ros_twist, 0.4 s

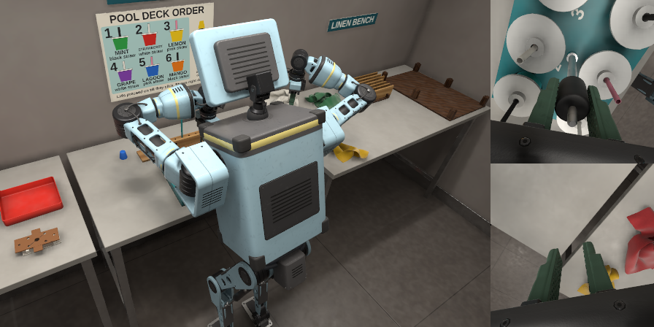R 334 -410 264, 0 0 -100, 74 -68 0, 26. L 352 23 193, 0 0 -100, -99 -11 0, 31. Base. Camera -671 648 1086, 59 -49 -64, -58 -81 9

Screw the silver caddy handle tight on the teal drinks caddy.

right_twist: {linear: {x: 0.000, y: 0.000, z: 0.000}, angular: {x: 0.00, y: 0.00, z: 0.00}}
right_gripper: {position: 0.026}
left_twist: {linear: {x: -0.002, y: -0.001, z: 0.000}, angular: {x: -0.01, y: 0.00, z: -0.01}}
left_gripper: {position: 0.046}
cmd_vel: {linear: {x: 0.000, y: 0.000}, angular: {z: 0.000}}
